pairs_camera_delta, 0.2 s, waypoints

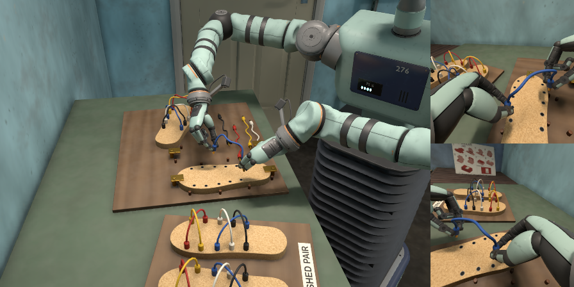R -6 6 948, 50 84 21, -57 50 -66, 0, tips 13 30 105, 13 49 105, 6 38 53. L 73 49 900, -43 39 81, 68 -45 58, 0, tips 13 -32 104, 13 -51 105, 6 -37 53. Base. Camera 632, 0 -83 -56

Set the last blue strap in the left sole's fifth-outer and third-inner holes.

R: position x=+1 y=+17 z=+10 rotation rx=-4.2 ry=+3.1 rz=-3.7 grip=-1 thumb thumb_x=+2 thumb_y=+15 thumb_z=-5 index index_x=+2 index_y=-14 index_z=-5 middle middle_x=+0 middle_y=+0 middle_z=+0 | L: position x=-2 y=+9 z=+7 rotation rx=+3.5 ry=-2.4 rz=+4.6 thumb thumb_x=+1 thumb_y=-12 thumb_z=-5 index index_x=+2 index_y=+13 index_z=-5 middle middle_x=+0 middle_y=+0 middle_z=+0 | base forward=+0 left=+0 turn_left=+0.0
